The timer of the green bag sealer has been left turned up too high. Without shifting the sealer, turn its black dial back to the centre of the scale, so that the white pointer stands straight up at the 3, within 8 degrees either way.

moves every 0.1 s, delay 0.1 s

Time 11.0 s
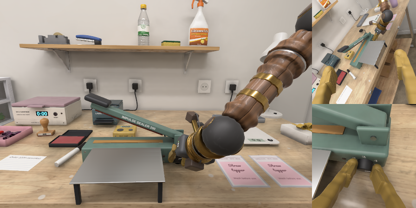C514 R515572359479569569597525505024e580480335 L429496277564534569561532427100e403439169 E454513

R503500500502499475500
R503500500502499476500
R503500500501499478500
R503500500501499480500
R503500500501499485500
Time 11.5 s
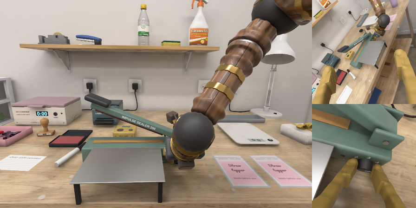C514 R515572359503571571599491505024e560475339 L429495277564534569561532427100e403439169 E454513

R503500500501499491510
R503500500500499500500e487501500
R502500500500499509500
R501499499500500517500
R501499499499500522500
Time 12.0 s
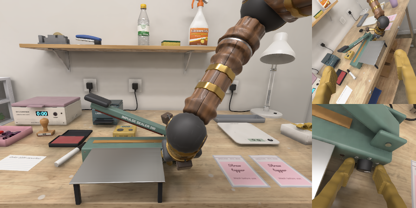C514 R515572360501571571600493505034e561475339 L429495277564534569561532427100e403439169 E454513

R501499499499500524500
R502499499499500524500
R502499499499500524500
R502499499499499524500
R502499499499499525500
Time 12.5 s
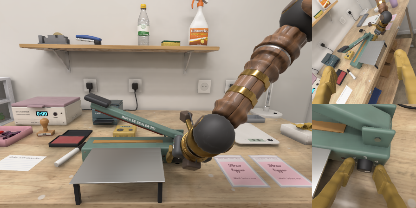C514 R515572360479569570597525504034e577479336 L429495277564534569561532427100e403439169 E454513

R502499499499499524500
R502498499499500523500
R501498499500500520500
R502499499500500515500
R502499499500500509482
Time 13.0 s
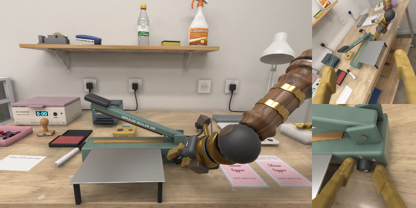C514 R515572359456558569582558504034e595488328 L429495277564534569561532427100e403439169 E454513

R502499499500500505500
R501499499500500503500
hold
hold
hold
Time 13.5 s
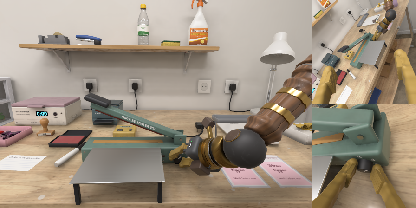C514 R514572360453555569579562504024e596488328 L429495277564534569561532427100e403439169 E454513

R502499499500499495500
R502499499500499490500
R502499499500500484500
R503500499501500480500
R503500499501500478500
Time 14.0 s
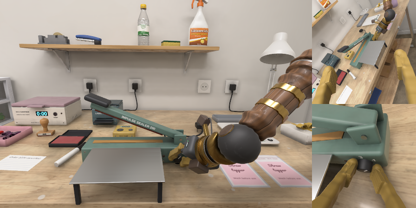C514 R515572359462562569587549504024e592486330 L429495277564534569561532427100e403439169 E454513

R503500499501500477500
R503500499501500476500
R503500499501500476500
R503500499502500476500
R503500499502499477500e437485513
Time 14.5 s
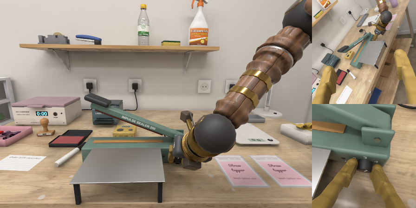C514 R515572360486570570599515505024e575479337 L429496277564534569561532427100e403439169 E454513

R503500499502499477500
R503500499501499477500
R503500499501499480500
R503500499501500485500
hold
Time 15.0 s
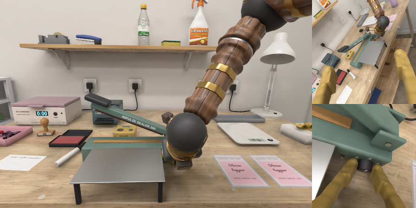C514 R515572360508570571599484505024e556474339 L429495277564534569561532427100e403439169 E454513

R503500499500500496500
hold
hold
hold
R503499499500500500518
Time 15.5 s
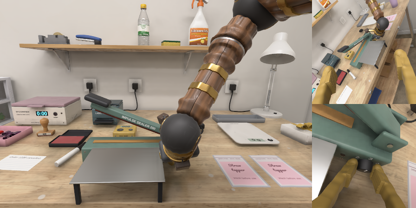C514 R515572360510569571598481505024e554474339 L429495277564534569561532427100e403439169 E454513

R503498498
R503495495
R504490491
R507481485
R511473480500499500503
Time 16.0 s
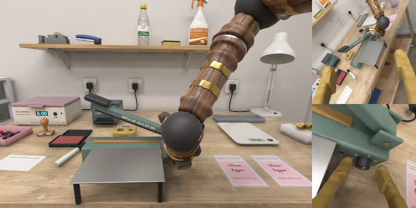C514 R516569357510570571598481505042e555472339 L429495277564534569561531427100e403439169 E454513

R516466478
R520462478500500500517
R521463480
R519467483501501499515
R516475487
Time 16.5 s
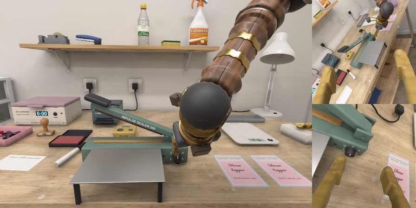C514 R523554348509570571598482505070e568464336 L429495277564534569561532427100e403439169 E454513

R512482491
R507490495
hold
R503499496
R502500496499499500500
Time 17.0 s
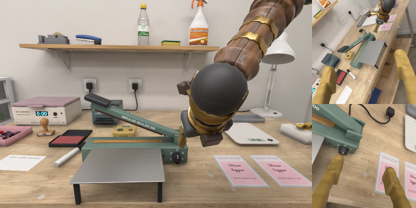C514 R526550347511569572598481504070e571463335 L429495277564534569561532427100e403439169 E454513

hold
hold
hold
hold
hold
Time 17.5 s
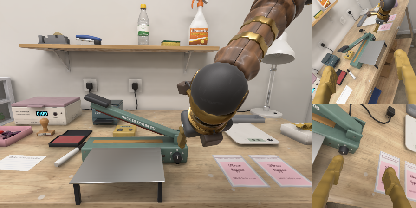C514 R525550347510569571598481504070e572463335 L429495277564534569561532427100e403439169 E454513

hold
hold
hold
hold
hold
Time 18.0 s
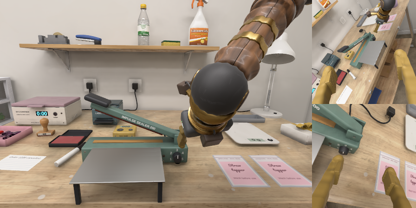C514 R525550347510569571598481504070e572463335 L429495277564534569561532427100e403439169 E454513

done
